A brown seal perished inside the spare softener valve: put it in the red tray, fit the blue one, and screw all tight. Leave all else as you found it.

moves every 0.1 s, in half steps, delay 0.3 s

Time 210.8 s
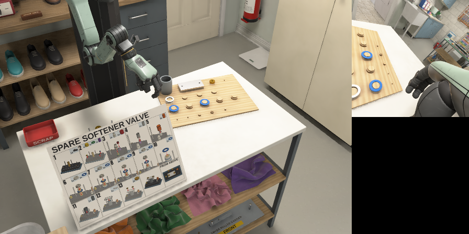C541 R467724544501600501581500441053t519520649i531592650m508593650r487548579e401721614

R437482422499514502500
R437482422499514502500
R437484422499514502500
R438492420498514499500
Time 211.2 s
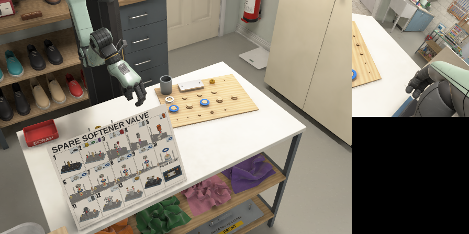C541 R453720527500600501574500432053t519520649i531592650m508593650r487548579e399717605

R438500420498516499500
R440504424499514502500
R445502431499512502500
R457502448497510500500
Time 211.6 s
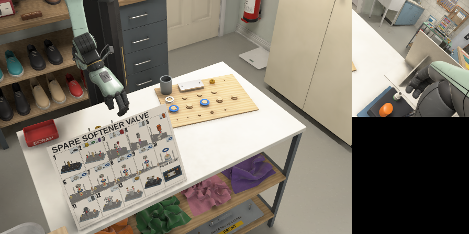C541 R439718509501600501566500425053t519520649i531592650m508593650r487548579e395713595

R472502465497508500500
R487500484
R498500496
hold
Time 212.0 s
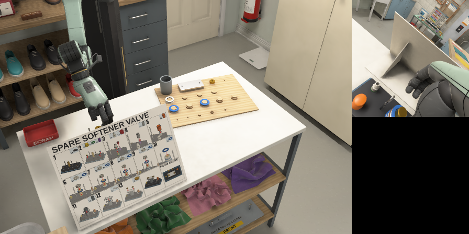C541 R428719495500600501559500419053t519520649i531592650m508593650r487548579e391709587

hold
R499520502
R500540500
R502550501
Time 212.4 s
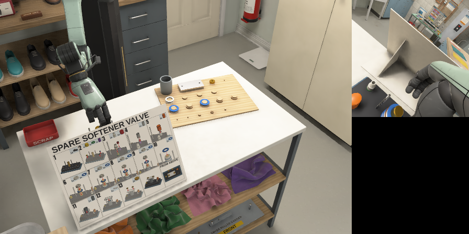C541 R427719494500600500558500419053t519520649i531592650m508593650r487548579e391708586

R502550501
R500548500
R500540500t500503500i500498500m500498500
R500522500t500506500i500495500m500494500
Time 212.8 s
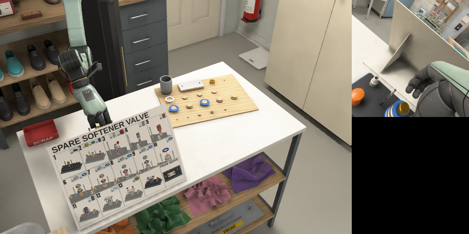C541 R427727494500600500558500419053t519520649i531592650m508593650r487548579e390710589

R499508502t500509500i500492500m500491500
Rt500511500i500490500m500489500
R500500500t500502500i500499500m500499500
Rt501509498i499498499m500497498r500501498
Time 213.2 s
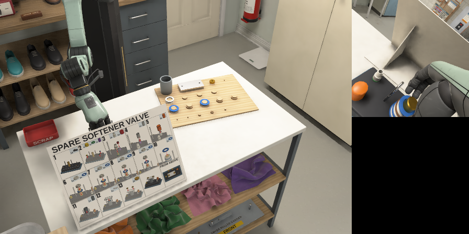C541 R427734494500600500558500419046t520524649i531589650m508589650r487548579e390712592

Rt502519495i499494498m500493496r500500496
R500498500t502524493i499490498m500490496
R500484500r500500496
R501468498t502524493i499487497m500488496r500500497
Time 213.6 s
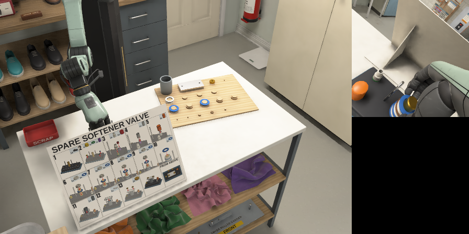C541 R427734494500600500558500419038t520528649i531585650m508585650r486549578e390713593

R501454498r500500497
R501446498r500501497
R501446498r500501497
R505448504
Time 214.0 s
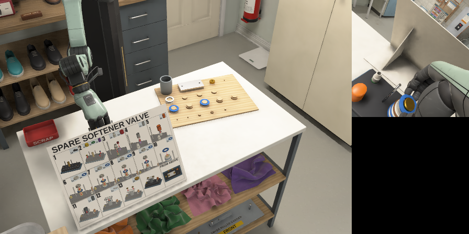C541 R427730494500600500558500419036t520529648i531584650m508584649r487548574e390712592

R525456520r500501497
R548466539
R567488554
R578506560m500488497r500502498
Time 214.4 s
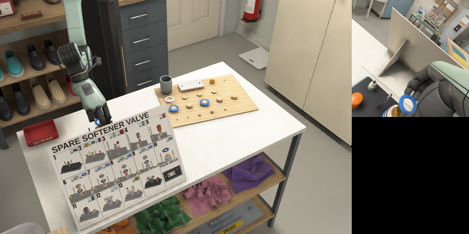C541 R428718495500600500558499418035t520530648i531584650m508584649r487549571e391709587

R579518561
R577524561
R577528561500502500500
R577530561
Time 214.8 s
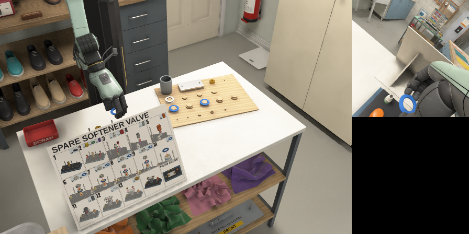C541 R443717507500600500558500419035t520530648i531584650m508584649r486551568e397711592

R577532561
R576534558501500498500
R573536559
R575534560
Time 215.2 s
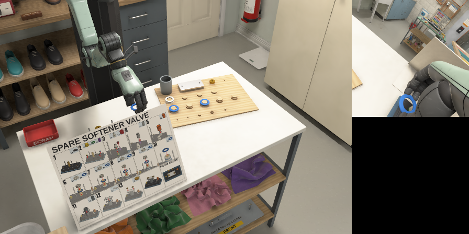C541 R461723520500600500557500418035t520530648i532584650m508584650r486552567e403715602

R575536560
R575536560
R575534560
R575534560
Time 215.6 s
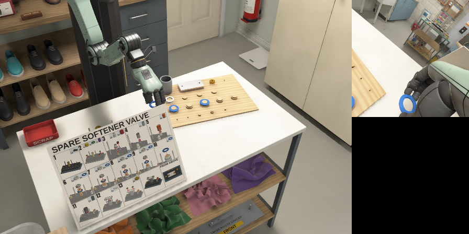C541 R478731534500600500557500418035t520530648i532584650m508584650r486552567e408718611

R575534560
R575534560500502500500
R572534557
R567530551
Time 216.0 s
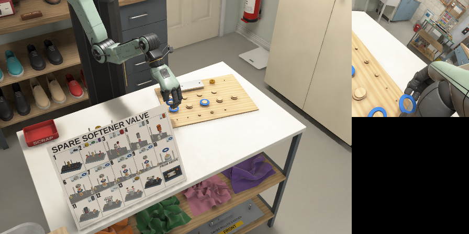C541 R495739547500600500557500418035t520530648i532584650m508584650r486552567e412718617

R550522540500500497500
R533514526
R516506512
R505502504
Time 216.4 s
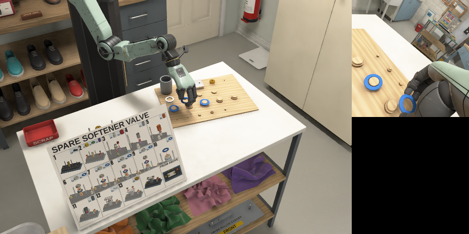C541 R510746559499600500556501417035t520530648i532584650m508584650r486552567e419717622

hold
hold
R497518500
R496536502
R497536500
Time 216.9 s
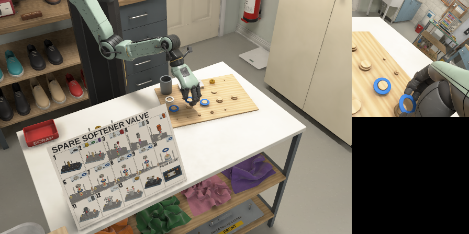C541 R513748562500600500556500417035t520530648i532584650m508584650r486552567e420717623

R500524500t501518496i498490498m499491497
R500512500t500506499i499497499m500497499
R499506502t500499500i500501500m500501500
hold
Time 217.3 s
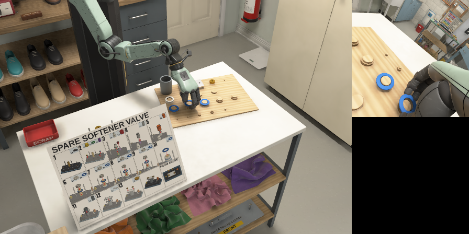C541 R513754562500600500556500417035t520530648i532584650m508584650r486552567e419717624

Ri500501500m500501500
Rt500500499i500501500m500501500
Rt500498500i500503500m500503500
Rt500493500i500507500m500507500r500498504
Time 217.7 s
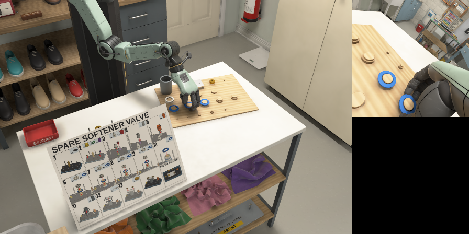C541 R513756562500600500556500417039t520527648i532586650m508585650r486552567e418718624

R500496500t500492500r500497507
R500482500t500495500i499503500m500504500r500497509
R495466496t500501500i499498500m500498500r500498508
R477452481
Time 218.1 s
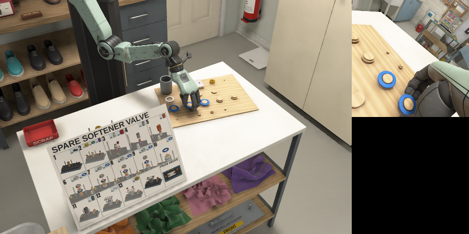C541 R513756562500600500556500417044t520525648i532589650m508589650r486552568e418718624

R456444465500498500500r500500503
R441450453502496501500r500500502
R430458444502496501500
R423462439500496500500
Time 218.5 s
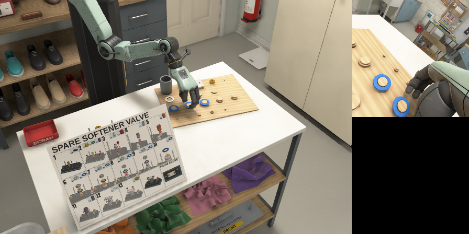C541 R511749560500600500556500417050t520522648i531591650m508591650r487548578e418718623

R423464439499496502500
R424466442500496503500
R425466440502496501500
R423466439500496500500
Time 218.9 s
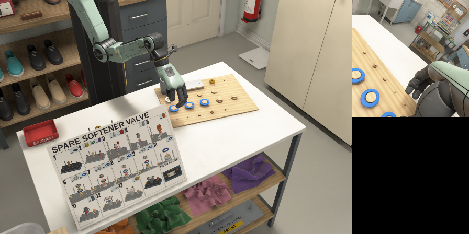C541 R496738548501600500559500419048t520523648i531590650m508590650r487548580e413718618

R423466439
R423464439500498500500
R425464440500496503500
R425466440500496503500
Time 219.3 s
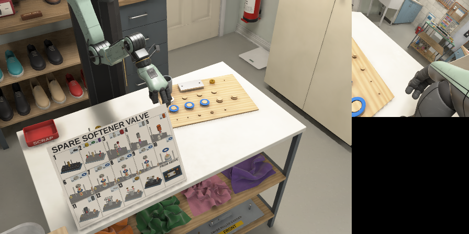C541 R479731535500600500561500421048t520523648i531590650m508590650r487548580e408718612

R425466440500496500500
R422468440
R422474438500498500500
R420488436500496500500
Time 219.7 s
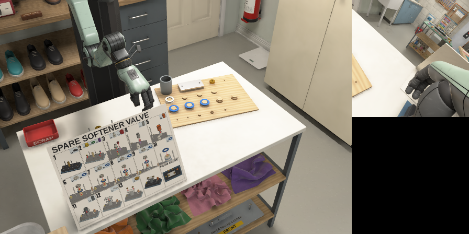C541 R462723521500600500563500423048t520523648i531590650m508590650r487548580e404715602

R420498436500496500500
R423504439499496502500
R431504445
R447502460
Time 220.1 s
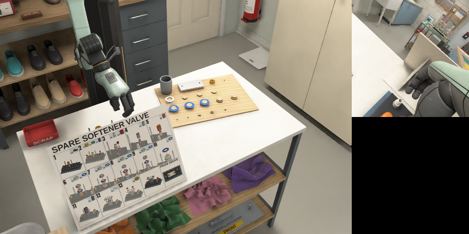C541 R444718507501600500566500425048t520523648i531590650m508590650r487548580e397711592

R464500474500500500500
R484500488
R495500496
hold
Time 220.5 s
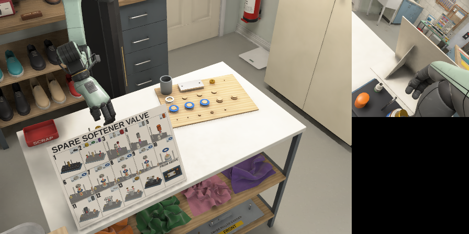C541 R429719496500600500567500426048t520523648i531590650m508590650r487548580e391708586

hold
R502520501
R500542500
R500554500
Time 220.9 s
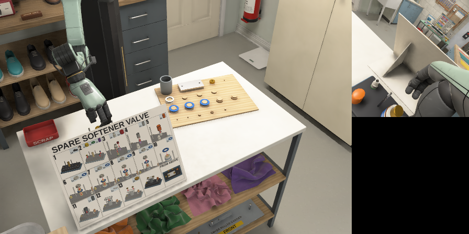C541 R427719494500600500567500426048t520523648i531590650m508590650r487548580e390707584

R500554500
R500550500
R500542500i500499500m500498500
R500526500t500504500i500495500m500494500
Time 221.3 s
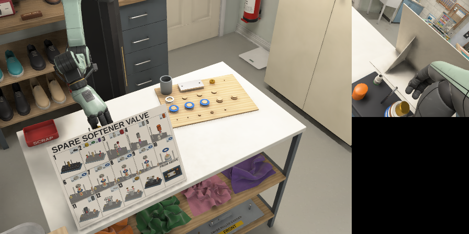C541 R427728494500600500567500426048t520523648i531590650m508590650r487548580e389709587

R500508500t500507500i500492500m500491500
Rt500510500i500490500m500489500
Rt500510500i500494500m500494499
R500500500t500497500i500499500m500499499
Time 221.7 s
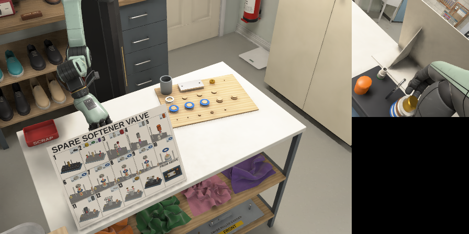C541 R427735494500600500567500426043t520524648i531587650m508586650r487548580e389712591

Rt500506499i500497499m500496498r500500499
R500498500t501515496i499493498m500492497r500500496
R500484500t502523494i499490497m499489496
R500466500r500500496
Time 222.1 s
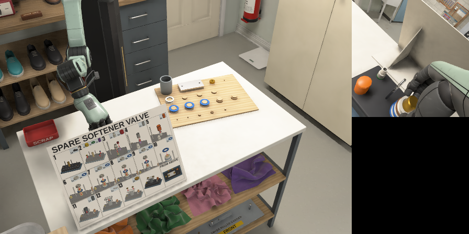C541 R427735494500600500567500426035t520528649i531582650m508581650r487548580e389712591

R502452501t502521494i499489497m499488496r500500497
R502446501r500500497
R500446500r500501497
R503448502500498500500r500501497
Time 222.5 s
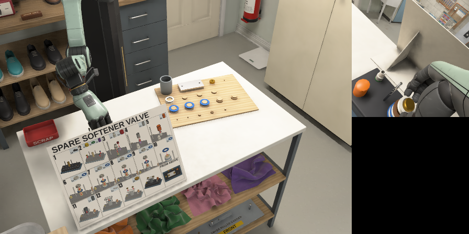C541 R427730494500600500567500426031t520531648i531581649m507580649r487548575e389711590

R522454523500496500500
R545466549502494501500i498488497m501491497r500501497
R563488566502492501500
R572508576500490500500
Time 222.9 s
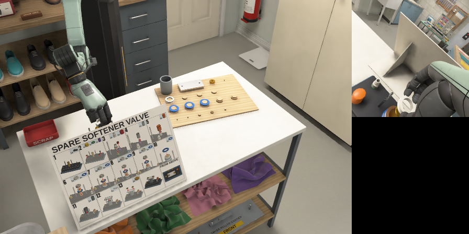C541 R428719495500600499568499427029t520531648i532581649m507578649r487549571e390708585

R574520577501490498500r500501498
R571526575503492500500
R571530575502492501500
R572530576500490500500
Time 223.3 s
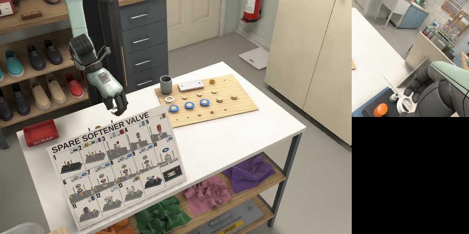C541 R442717510500600499572499431030t520531648i532581649m508579650r487550569e395711591

R571532575501490498500
R569534573501492498500
R569534573501492498500
R571534575500490500500
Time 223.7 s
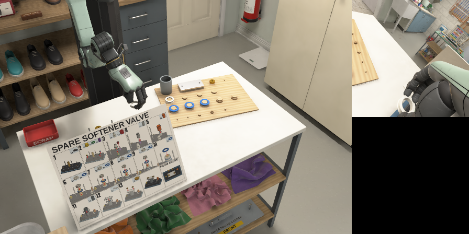C541 R458724527499600500577500436030t520531648i532581649m508579650r486551568e400716603

R572534573500490500500
R571534575501490498500
R569534573501492498500
R569534573501492498500
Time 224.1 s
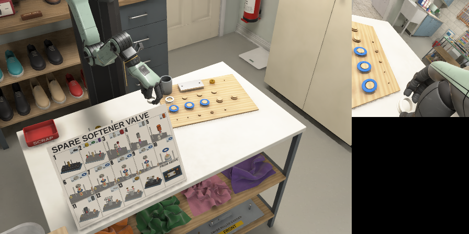C541 R474731543499600500581500441030t520531648i532581649m508578650r486551567e403720613

R571534575501490498500
R569534573498490499500
R568532572498492499500
R563530566501492498500t503521494i497488497r500501500
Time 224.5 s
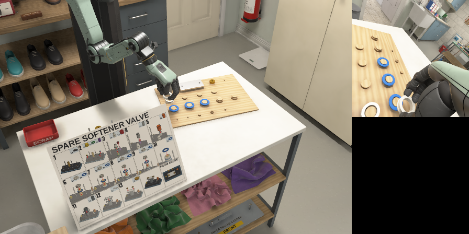C541 R490739560499600500585501447030t520531648i532581649m508578650r486551567e405722621

R550524550501494498500
R532516533501496498500
R515506517
hold
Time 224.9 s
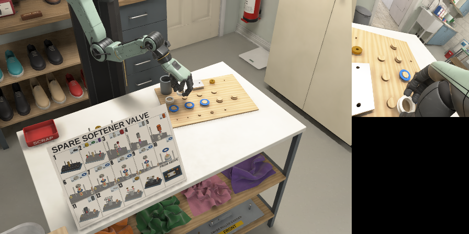C541 R505746575499600500588501453030t521531648i531581650m508578650r486551567e408722626

R500498500
hold
R500502500
R500514497
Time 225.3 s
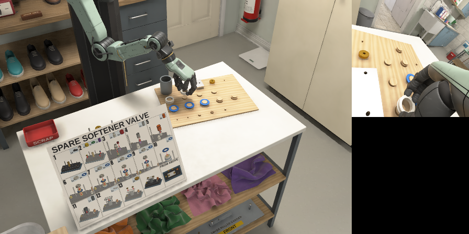C541 R508748578499600500589501454030t521531648i531581650m508578650r486552567e410722628

R498526496
R497526498t500521495
R498522499
R500518500
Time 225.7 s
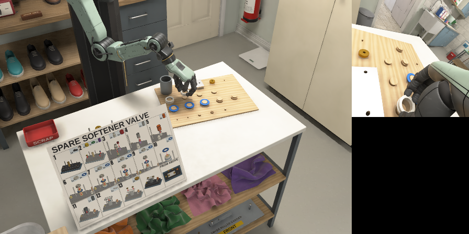C541 R508750578500600500589500454030t521531648i531581650m508578650r486552567e409722628

R500516500t501516496i498491498m500493498
R500510500t501506499i499497500m500498500
Rt501500500i500501500m500501500
R500500500t500499500
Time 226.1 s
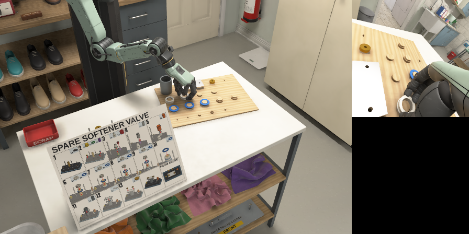C541 R508755578500600500589500454030t520531648i531581650m508578650r486552567e408722628

Ri500501499m500501499
Rt500499500i500501500
Rt500497500i500503500m500503500
Rt500493499i500507500m500509500r500499503
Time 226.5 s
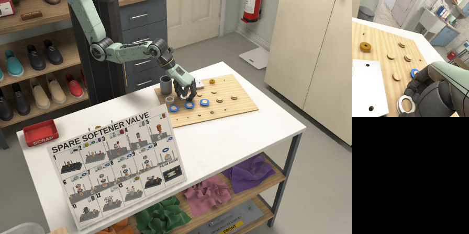C541 R508756578500600500589500454034t521529649i531583650m508580650r486552567e408722629

R500494500t499493500m500509500r500499506
R500478500t499497500i500504500r500499506
R494460495r500499507
R476448476t499498500i500502500m500503500r500499506
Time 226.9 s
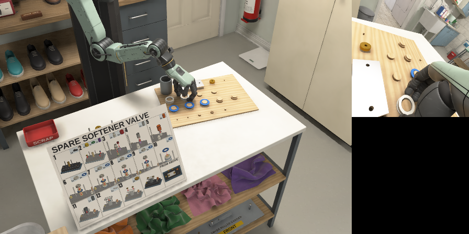C541 R508755578500600500589500454043t521524648i531587650m508586650r487551569e408723629

R457444455r500498505
R439452438500498500500i500502500
R431460429
R429464425r500500501
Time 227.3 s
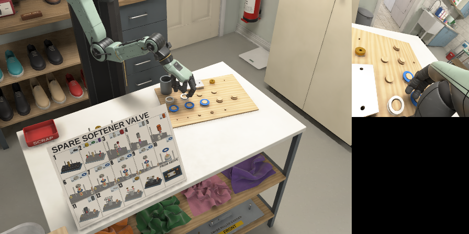C541 R504746574500600500589500454050t520522648i531591650m508591650r487550577e408722627

R429466425
R429468425
R429466425
R429468425
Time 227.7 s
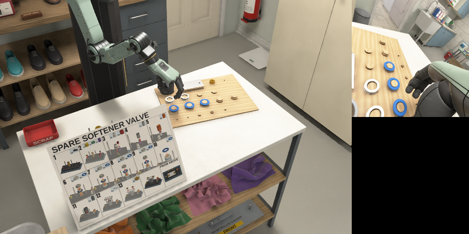C541 R489737558501600500589499454053t519520648i531592650m508592650r487548579e406721621

R428468424
R429468425
R429466425
R429466425
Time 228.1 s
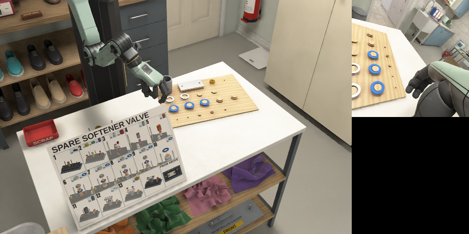C541 R473730542501600500589499454053t519520648i531592650m508592650r487549580e403719612

R428468427
R429468425
R429472425500498500500
R426486423
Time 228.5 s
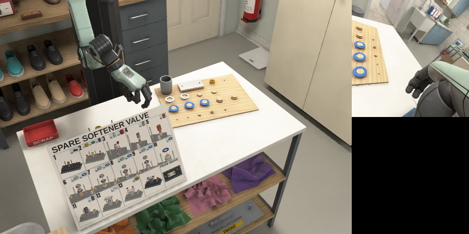C541 R457722525501600500589500454053t519520648i531592650m508592650r487549580e400715600

R426498423
R429502425
R436502433
R450502450
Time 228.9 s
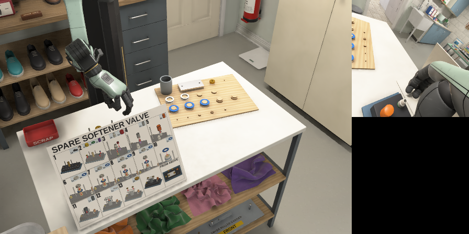C541 R440718508501600501590500455053t519520648i531592650m508592650r487549580e394709588

R468502469
R486500486
hold
R502498501499500502500
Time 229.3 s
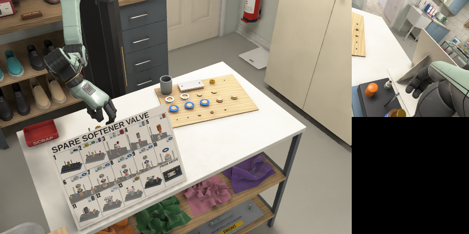C541 R428719495501600501589500455053t519520648i531592650m508592650r487549580e388703579

hold
R500506500
R500522500
R500536500
